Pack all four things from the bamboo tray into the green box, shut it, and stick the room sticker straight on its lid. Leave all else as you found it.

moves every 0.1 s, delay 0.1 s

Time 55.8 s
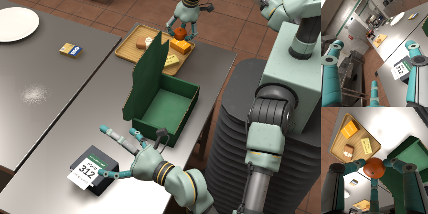C550 R524730525487598513473509404047t500468646i527515646m472515646e561691575 L472712390419511558558531575142t500582647i571459647m429459647e561759340

R495523411499505499500
R486527413499505499500e451512425
R478530416499506500500e457514423
R473532418500506500500
R468535421499506501500
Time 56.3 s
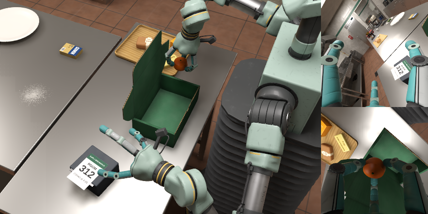C550 R520739492489598514466509406047t500468646i527515646m472515646e543695548 L471712390419511558558531575142t500582647i571459647m429459647e561759340

R463537424499505501500
R463535433499505501500
R467531445500504501500
R476523462500503501500
R486514478
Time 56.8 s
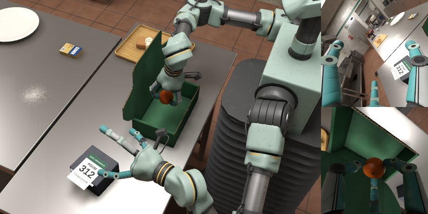C550 R507753466491599514460510409047t500468646i527515646m472515646e536702522 L471712390419511558558531575142t500582647i571459647m429459647e561759340

hold
hold
R501499500499500501500
hold
hold
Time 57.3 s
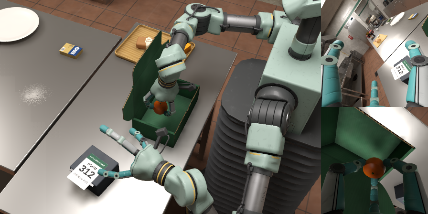C550 R504755462490598514459509409047t500468646i527515646m472515646e535704519 L472711391419511558558531575142t500582647i571459647m429459647e561759340

hold
R500506503
R499515504
R498530505
R499541503
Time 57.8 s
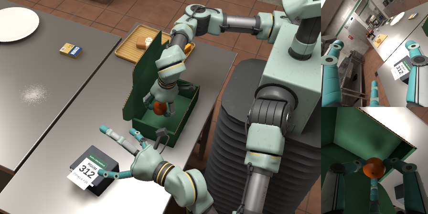C550 R504758462490599514459508409047t500468646i527515646m472515646e535705520 L472712390419511558558531575142t500582647i571459647m429459647e561759340

R500549502
R501550501
R502543501
R502533501
R502523501
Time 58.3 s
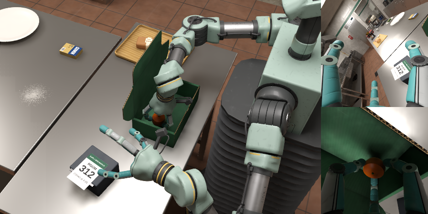C550 R504776463490599514459509409047t500468646i527515646m472515646e535719520 L471712390419511558558531575142t500582647i571459647m429459647e561759340

R501516501
Ri488492495
hold
hold
hold
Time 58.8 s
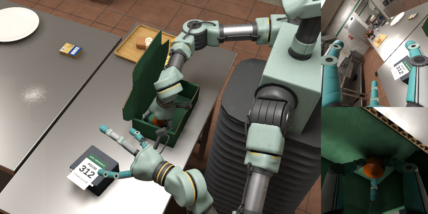C550 R504781463490599514459508409047t500468646i527515645m472515646e536722520 L472712391419511558558531575142t500582647i571459647m429459647e561759340

R502499500
hold
Rt500509497i490494497m511493496
Rt500503499i497498499m504498499
Rt500499500i501500500m499500500
Rt500498500i502501500m498501500
Rt500497500i502502500m497501500
Rt500496500i503502500m497502500
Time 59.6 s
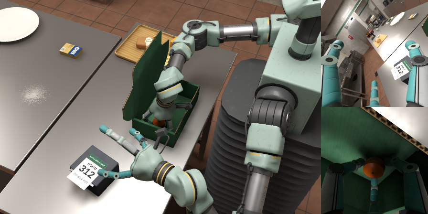C550 R504781463490599514459508409052t500466646i529516646m470517646e536722520 L472712390419511558558531575142t500582647i571459647m429459647e561759340

Rt500495500i505503500m495503500
Rt500496500i505503500
hold
Rt500498500m499501500
R501497501m500501500
R501491501
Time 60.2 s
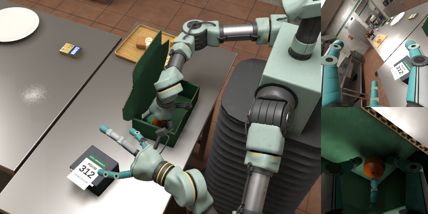C550 R504781463490599514459508409064t500460646i535519646m465520646e536722520 L472712390419511558558531575142t500582647i571459647m429459647e561759340

R501481501
R501468501
R502457501
R505451504
R511451511e500469511
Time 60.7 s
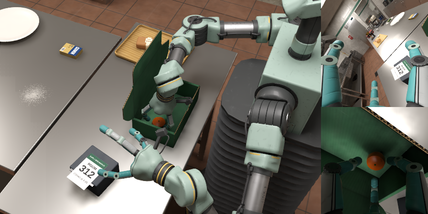C550 R503772463490598514459508409064t500459646i535519646m465520646e535717520 L472712391419511558558531575142t500582647i571459647m429459647e561759340

R524459529e503476530
R536468548e508485552
R545477564500499499500
R549481573501497498500
R549484577501496497500
